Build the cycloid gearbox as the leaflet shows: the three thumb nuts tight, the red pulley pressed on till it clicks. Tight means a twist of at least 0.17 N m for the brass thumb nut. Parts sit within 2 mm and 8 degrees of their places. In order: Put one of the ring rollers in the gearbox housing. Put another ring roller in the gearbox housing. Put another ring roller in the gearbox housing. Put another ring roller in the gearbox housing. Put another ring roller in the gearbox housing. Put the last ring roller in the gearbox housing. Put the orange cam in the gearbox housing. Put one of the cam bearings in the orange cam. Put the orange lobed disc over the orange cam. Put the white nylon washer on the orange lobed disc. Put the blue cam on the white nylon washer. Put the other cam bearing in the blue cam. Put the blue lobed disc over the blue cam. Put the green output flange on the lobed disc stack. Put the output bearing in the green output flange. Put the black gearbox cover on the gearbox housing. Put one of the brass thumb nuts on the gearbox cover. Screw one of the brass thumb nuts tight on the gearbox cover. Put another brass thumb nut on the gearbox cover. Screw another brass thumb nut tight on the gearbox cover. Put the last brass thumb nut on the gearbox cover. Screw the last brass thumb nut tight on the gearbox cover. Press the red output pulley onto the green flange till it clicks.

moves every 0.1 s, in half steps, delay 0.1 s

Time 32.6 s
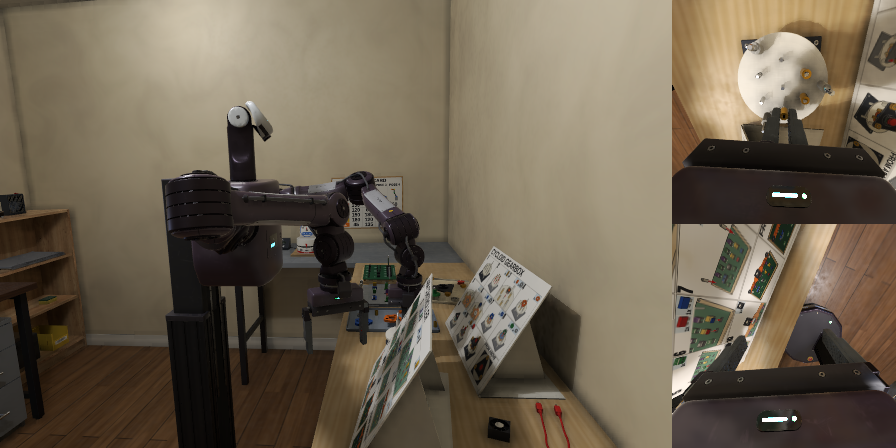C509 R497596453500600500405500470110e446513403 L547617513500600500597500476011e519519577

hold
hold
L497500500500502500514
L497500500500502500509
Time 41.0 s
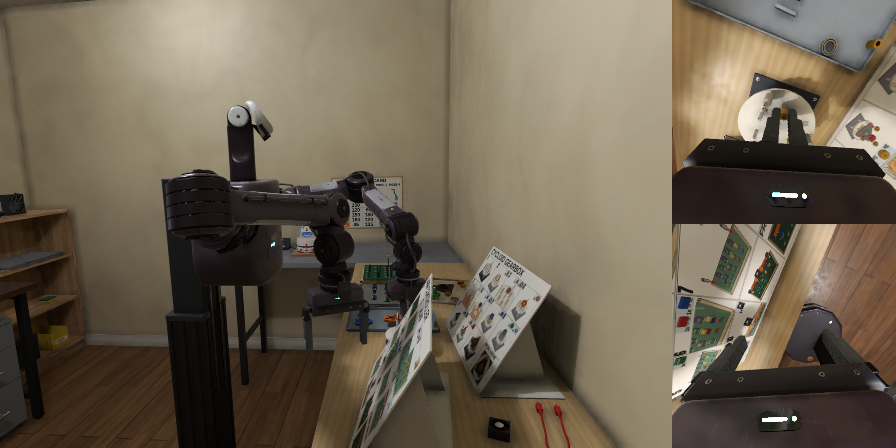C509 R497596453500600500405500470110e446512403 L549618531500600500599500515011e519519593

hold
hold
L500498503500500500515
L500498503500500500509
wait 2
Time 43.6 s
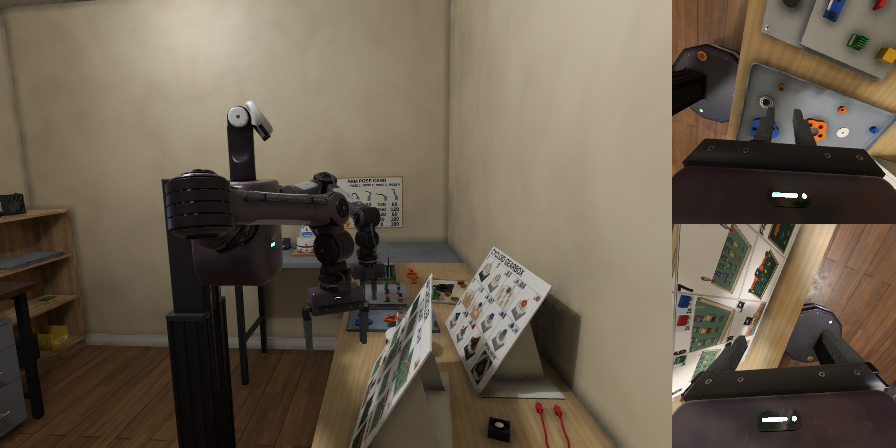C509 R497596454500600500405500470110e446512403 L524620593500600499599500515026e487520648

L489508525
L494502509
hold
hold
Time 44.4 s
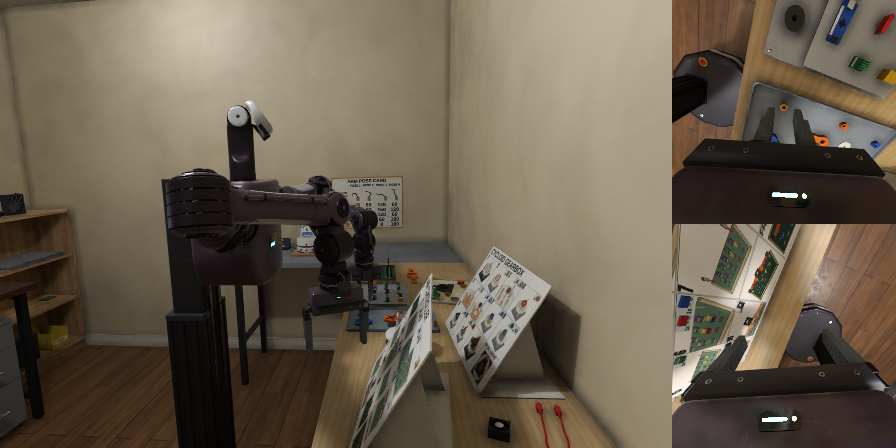C509 R497596453500600500405500470110e447512403 L523623598500600500599500515026e481524652

L499528498e509520496
L498524501e508512497
Re504502499 L500518500500500500474e508510497
L497512500
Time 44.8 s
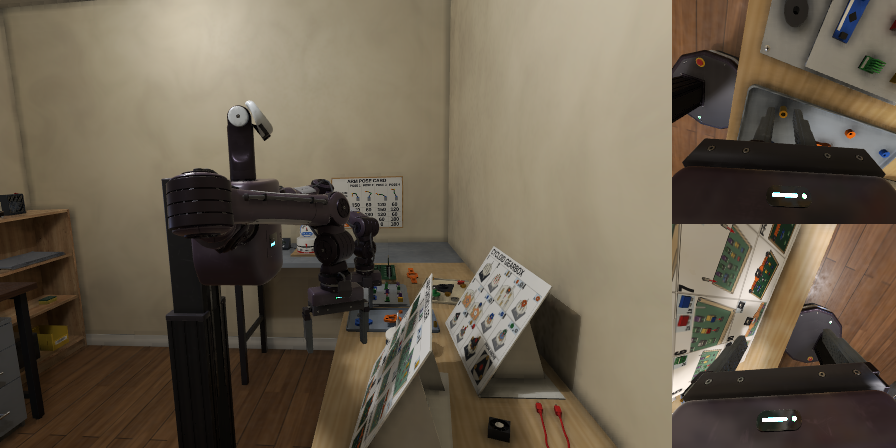C509 R497596453500600500405500470110e447512403 L523629598500600500599500515026e483527651

L497506500
hold
hold
hold
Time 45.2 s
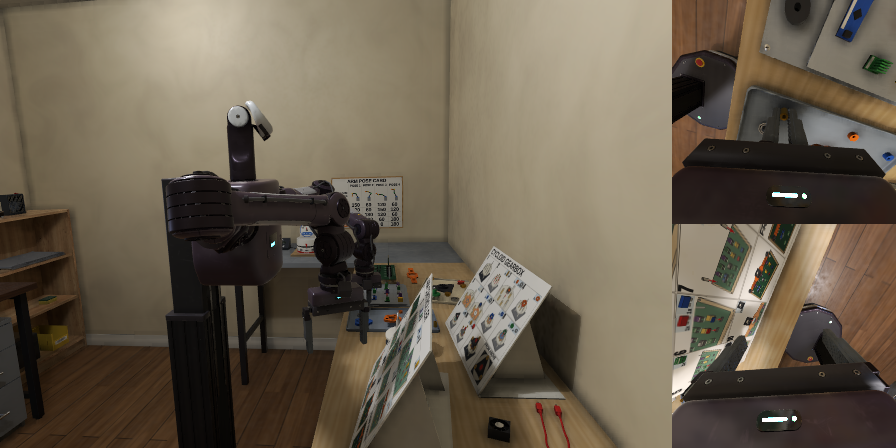C509 R497596453500600500405500470110e447513402 L523631598500600500599500515011e483528651

hold
L498478501
L499452498
L502426482
L505414459
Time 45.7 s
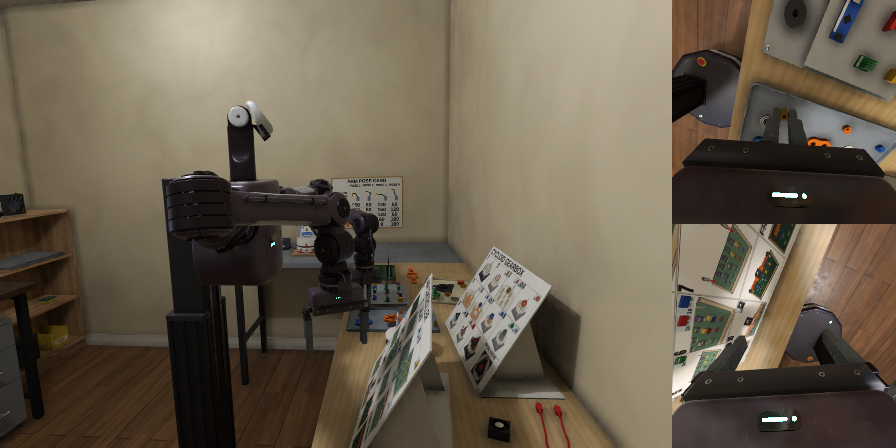C509 R497596454500600500405500470110e447513402 L523624597500600500599500515011e482527652

L513428429
L519448403e579450434
L520460390e585442415
L522464389e574442408
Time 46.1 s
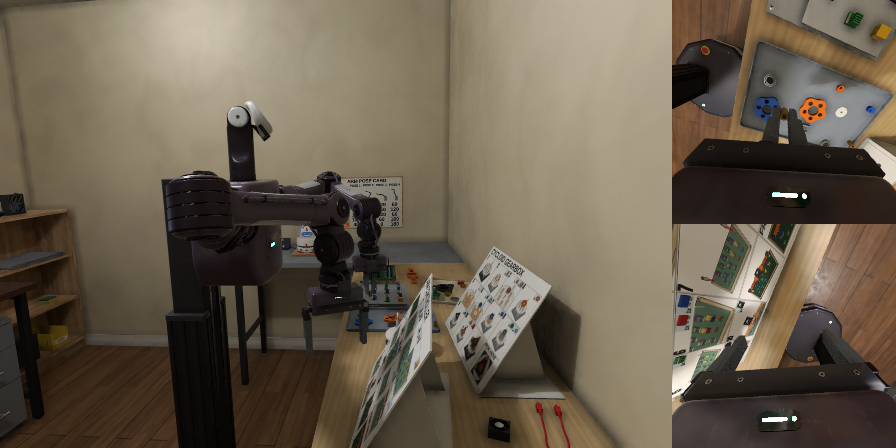C509 R497596454500600500405500470110e447513402 L527609580500600500599500515011e492519644

L522470389e565452402
L520478390e559472399
L521488387e553488399
L521496387e546496396
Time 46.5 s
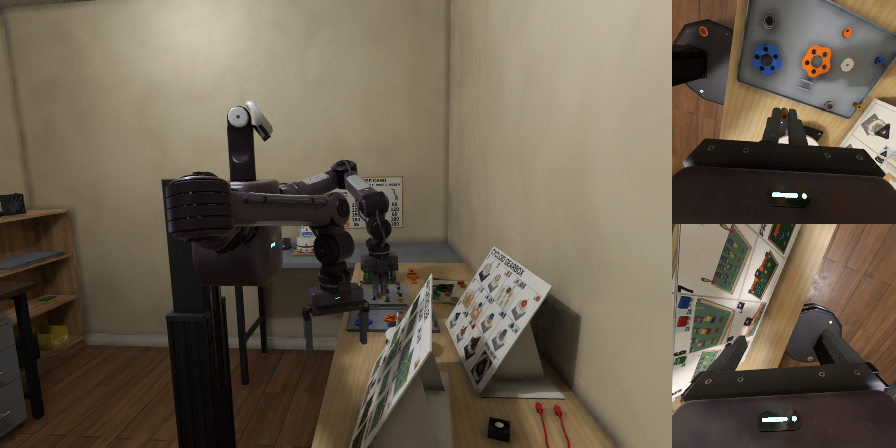C509 R497596453500600500405500470110e447513402 L532604555500600501599500515011e507509623

L522500386e538502392
L520502390e530508393
L517502400e519510403
L514502416
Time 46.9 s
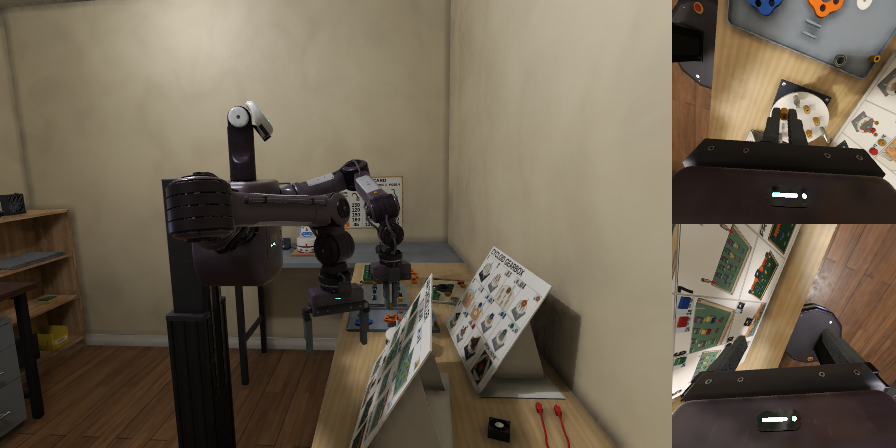C509 R497596453500600500405500470110e447513402 L537604530499600501599501515011e516509599

L511502443
L507500465
L504498485
hold
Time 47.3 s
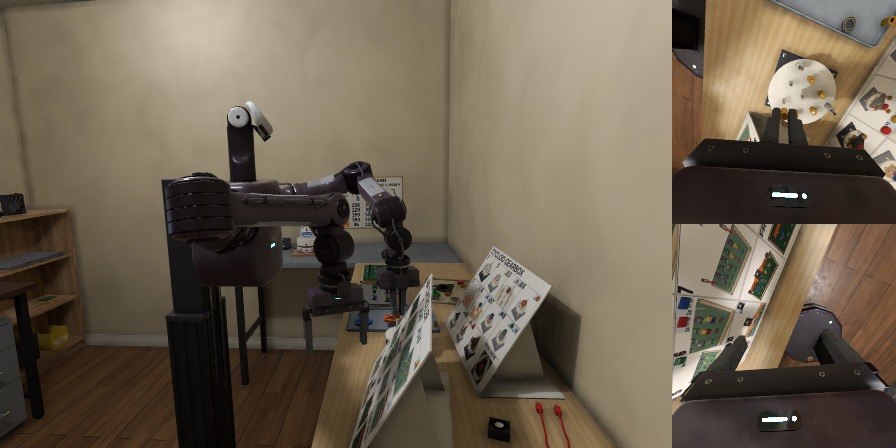C509 R497596453500600500405500470110e447513402 L540605518500600500599500515011e518511585

hold
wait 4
L498500504
hold
hold
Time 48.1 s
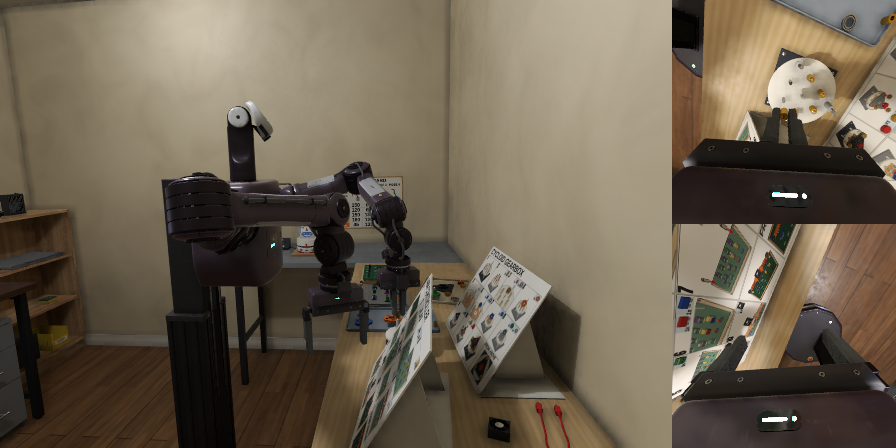C509 R497596453500600500405500470110e447513402 L540605518500600500599500515011e518511585

hold
L497514502
L497528502
L497528502
L498518501
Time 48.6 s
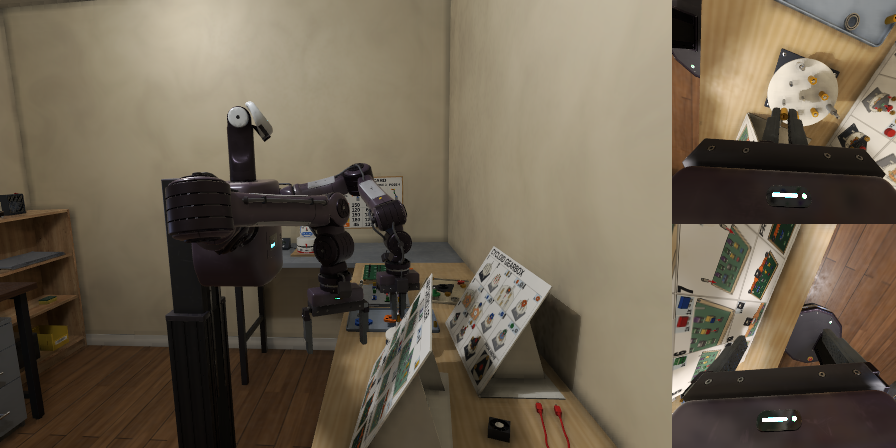C509 R497596453500600500405500470110e447513402 L540609518500600500599500515011e518514584

L498510501
L497508502
L498506504
L498506504
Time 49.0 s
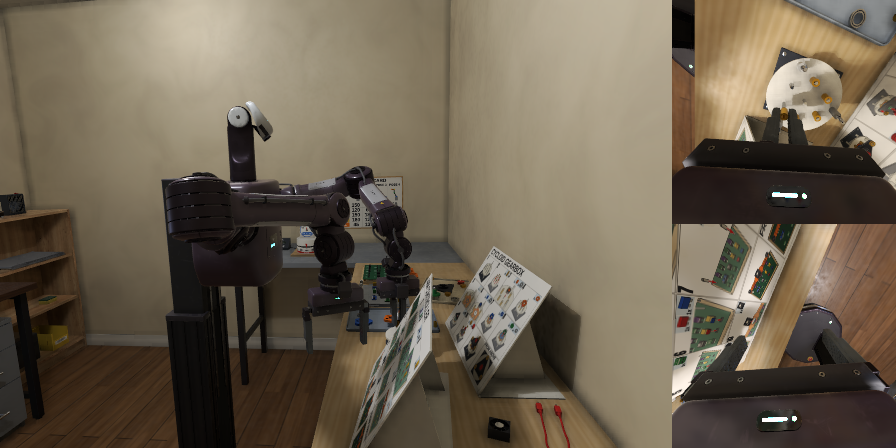C509 R497596453500600500405500470110e447513402 L540611518500600500599500515011e519515584

L500508503
L498508501
L497510502
L497516502
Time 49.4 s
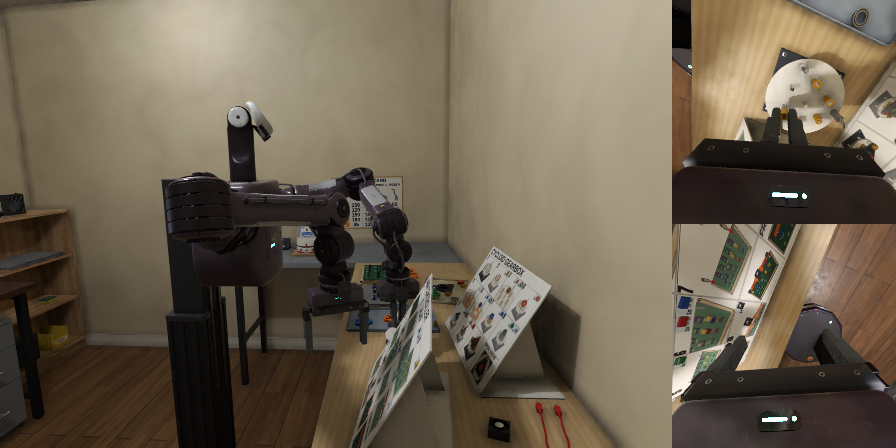C509 R497596453500600500405500470110e447513402 L540613518500600500599500515011e519516584

L497522502
L497524502
L497514502
hold
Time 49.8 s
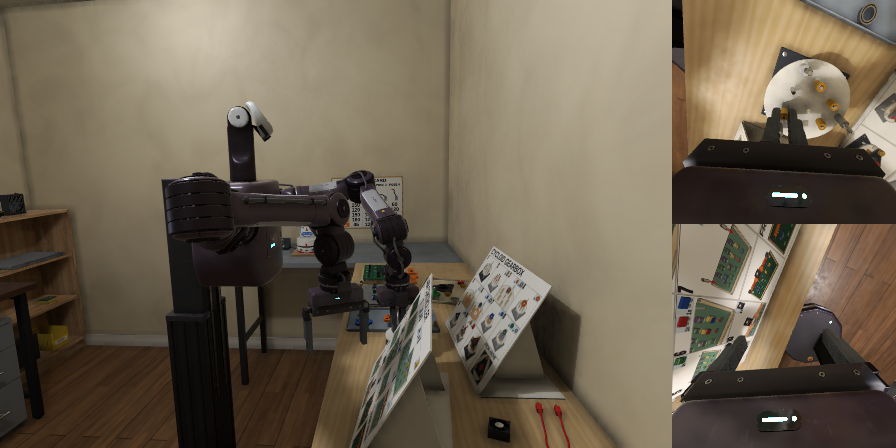C509 R497596453500600500405500470110e447513402 L540618518500600500599500515011e519519583

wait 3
L497498502500500500515
L497498502500500500509
hold
hold
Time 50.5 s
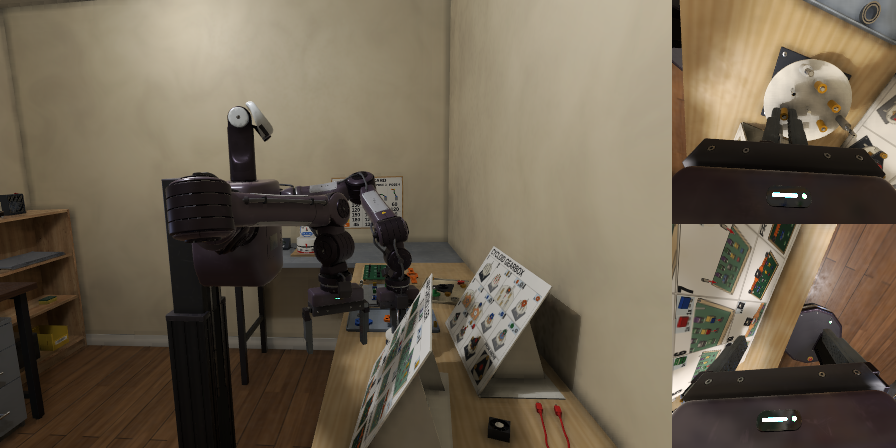C509 R497596453500600500405500470110e447513402 L540619518500600500599500515013e519519583

hold
hold
L498488501e498488497
L498466501
L508448511500500500506
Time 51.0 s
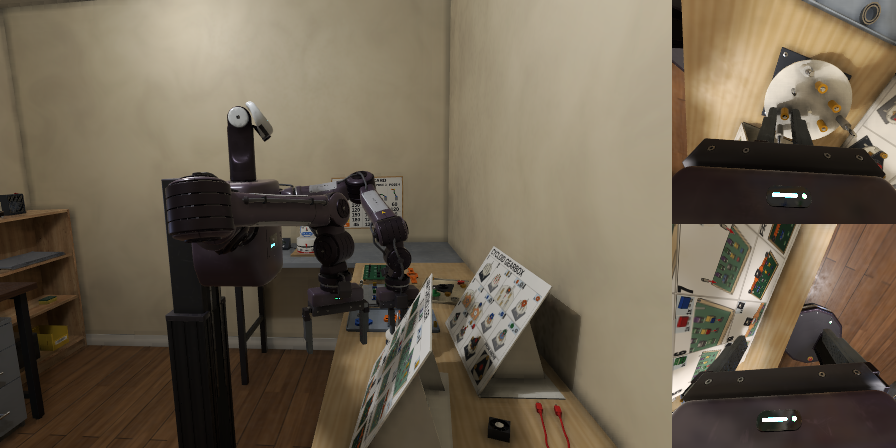C509 R497596453500600500405500470110e447513402 L540618518500600500599500515020e519518583

L525440531
L544458555
L562498574
L572528584
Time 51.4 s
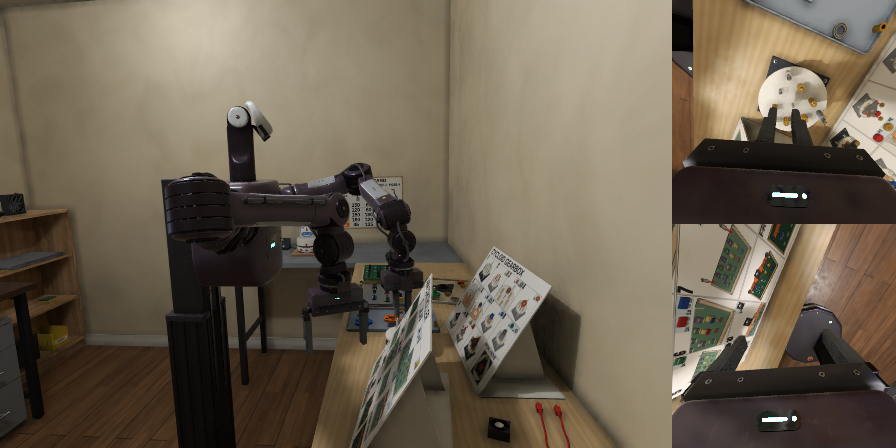C509 R497596453500600500405500470110e447513402 L545607525500600500599500515020e518512589

L575536584e501514529
L573534583e501512519
L572532584
L567530580
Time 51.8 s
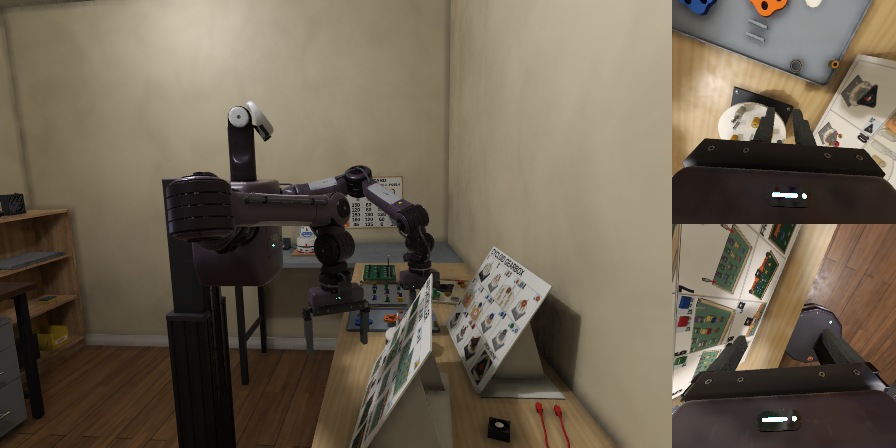C509 R497596453500600500405500470110e446513402 L562614543499600500599501515026e518515596

L560528570
L549522556e504528499
L531514540e504530499
L516506523
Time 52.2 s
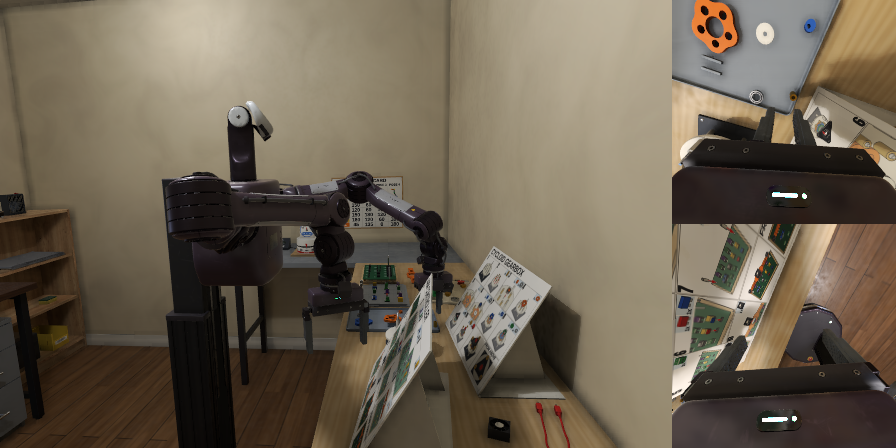C509 R497596453500600500405500470110e446513402 L575620558499600500599501514026e519520598

hold
hold
hold
hold
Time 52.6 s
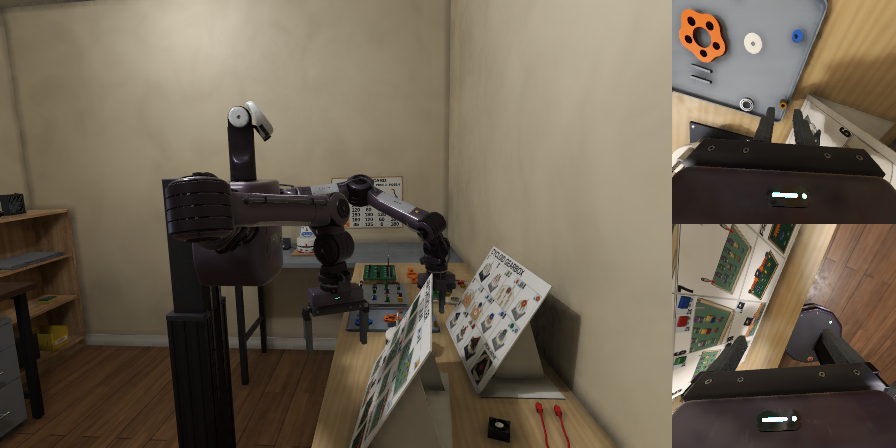C509 R497596453500600500405500470110e446513402 L577621561500600500599500514026e519522598

hold
L497512502
L495524503
L495528503
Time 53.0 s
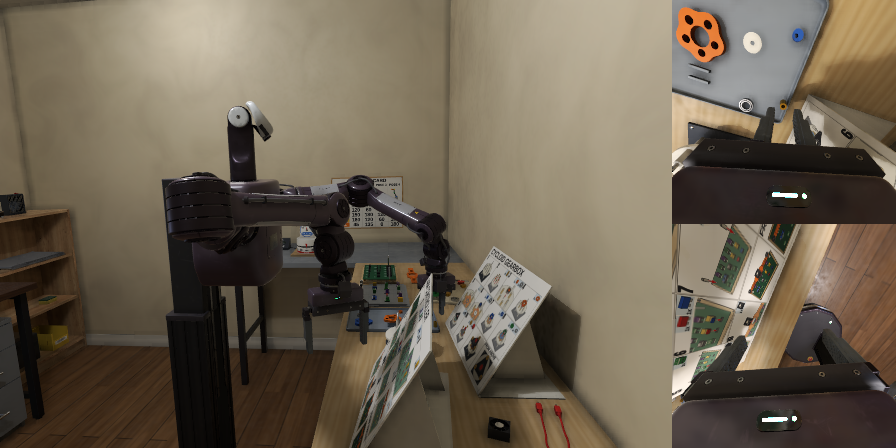C509 R497596453500600500405500470110e446513402 L577624561500600500599500515026e519524598

L498528501
L497526502
L497520502499500498474
L498512501
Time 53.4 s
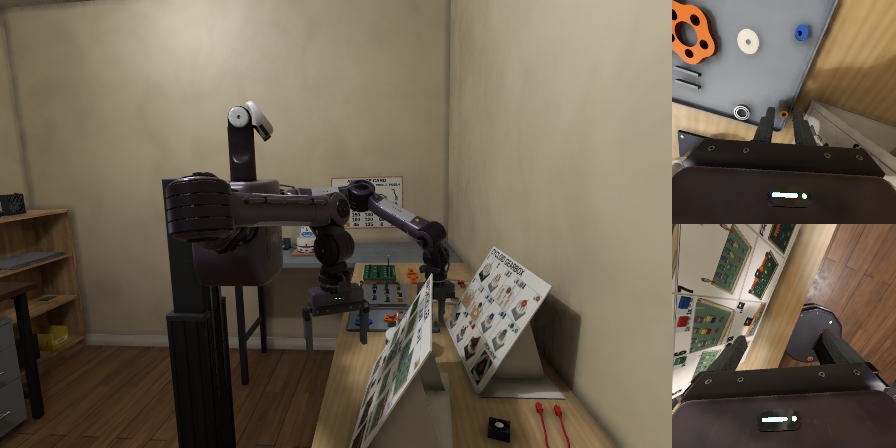C509 R497596453500600500405500470110e446513402 L577629561500600500599500515026e519527597

hold
L498500501
hold
hold
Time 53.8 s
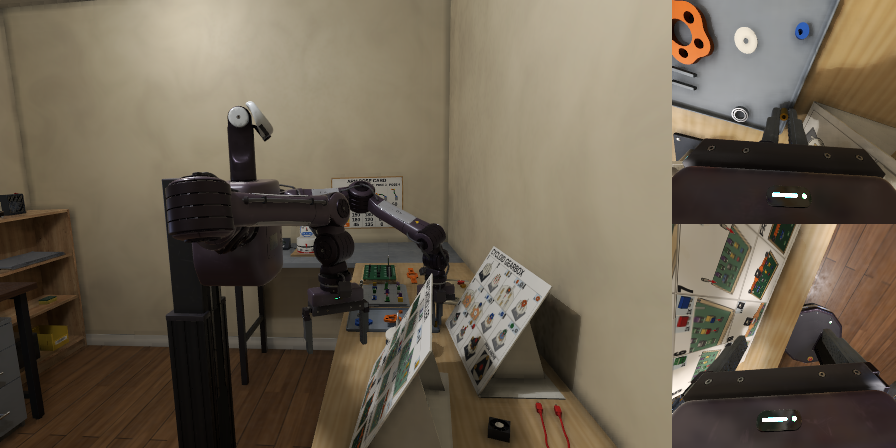C509 R497596453500600500405500470110e446513402 L577631561500600500599500515011e519528597

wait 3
L497478502
L496454501
L489426495
L481410487e492446506
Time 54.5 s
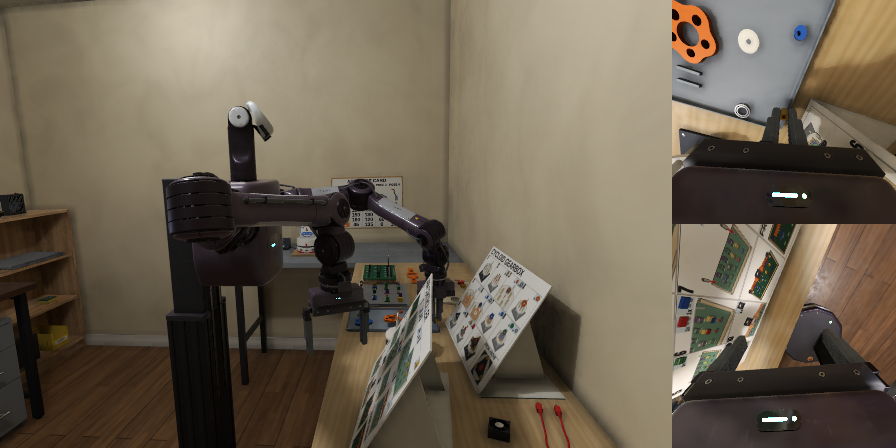C509 R497596453500600500405500470110e446513402 L577626561501600500599499515011e519525599

L460416467
L436434448
L425452436
L419466430
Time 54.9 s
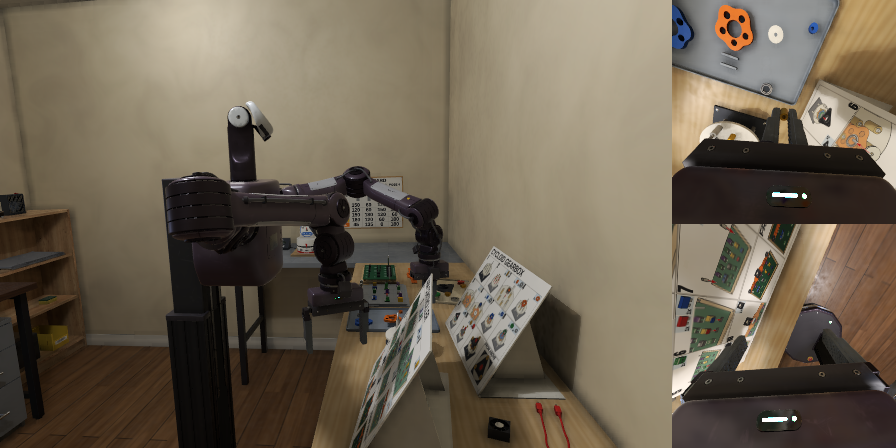C509 R497596453500600500405500470110e446513402 L569609553501600500599499515011e517514602

L416482427
L419494430
L427502439e503490466
L439504448e499480461
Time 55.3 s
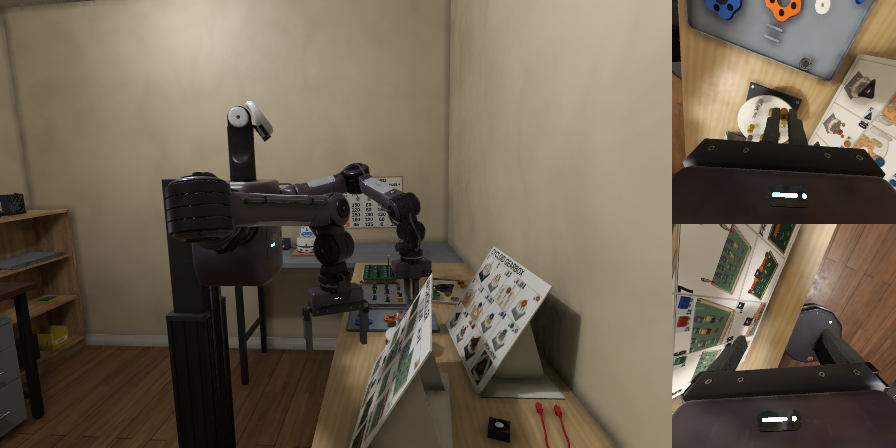C509 R497596453500600500405500470110e446513402 L551604537501600500599499515011e517512599

L455502464e500488468
L469502478
L485500489
hold
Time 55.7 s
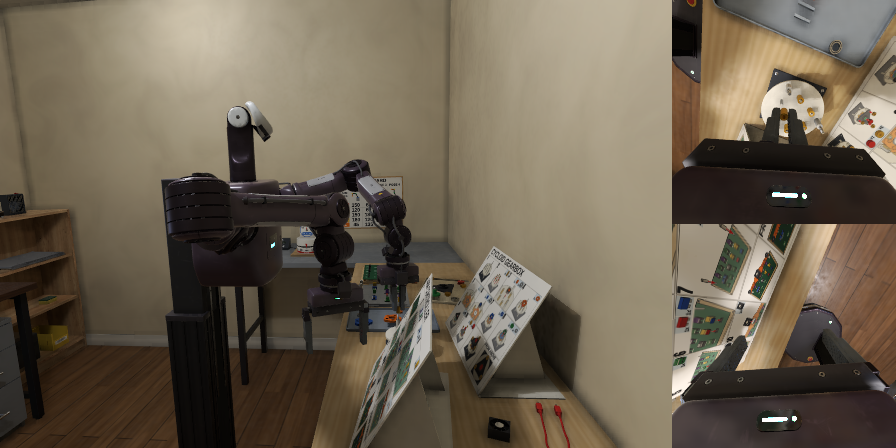C509 R497596453500600500405500470110e447513402 L541605528501600500599499515011e517509593

hold
hold
L498514501
L500528503
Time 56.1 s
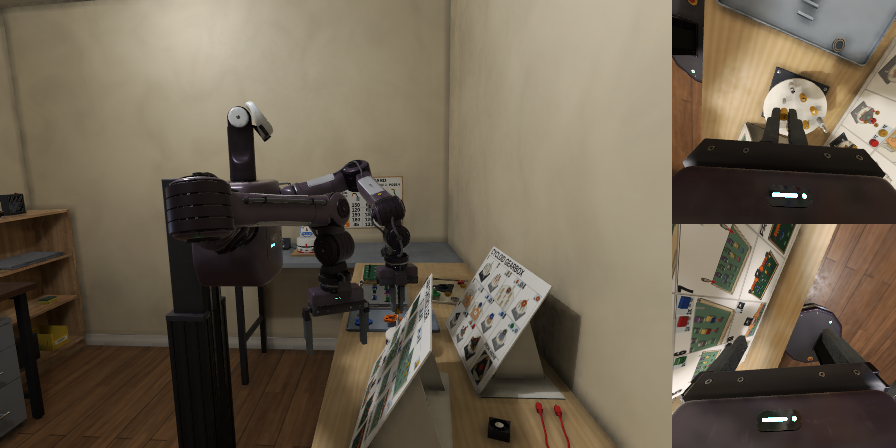C509 R497596453500600500405500470110e447513402 L541605527500600500599500515011e517509593

L500528503
L498518501
L498510501
L498508501
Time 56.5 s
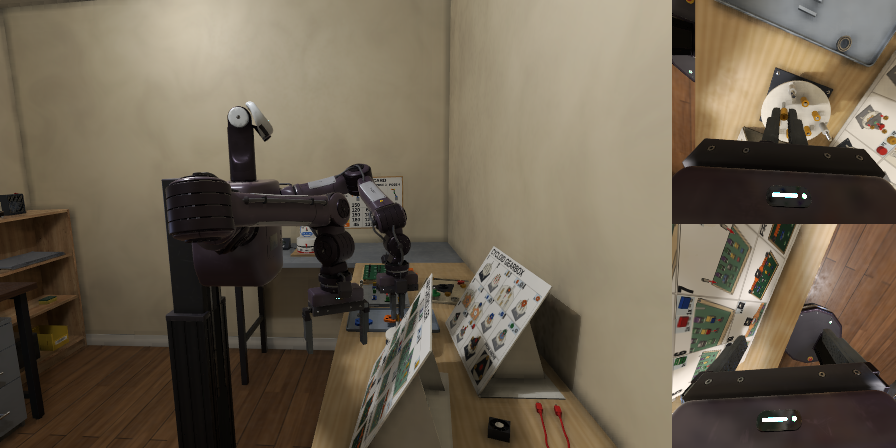C509 R497596453500600500405500470110e446513402 L541611527500600500599500515011e518513592

L498508501
L500506503
L500506503
L498508504
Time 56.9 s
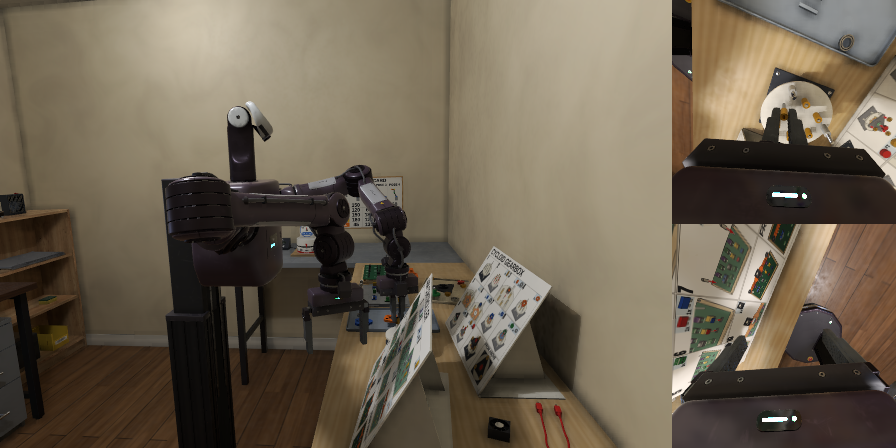C509 R497596453500600500405500470110e446513402 L541613527500600500599500515011e518514592

L497512502
L497516502
L497520502
L498522504
